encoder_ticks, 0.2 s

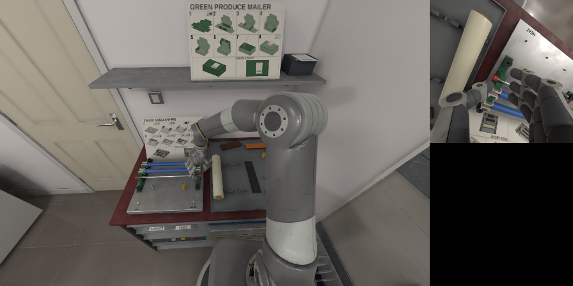R joints -6 29 32 107 -25 56 -98, 483 299 150, -7 11 -99, -56 82 13, 33, tips 0 -29 176, 30 26 178, 0 27 178, -30 27 178. Torso joints 763. Base. Camera 22 165 816, 72 7 -69, 10 -99 0
1983,2374,2409,3270,1765,2683,929,33,0,-29,176,30,26,178,0,27,178,-30,27,178,763,0,0,2048

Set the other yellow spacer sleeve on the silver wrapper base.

2036,2374,2397,3259,1762,2702,875,33,0,-29,176,30,26,178,0,28,178,-30,27,178,763,0,0,2048
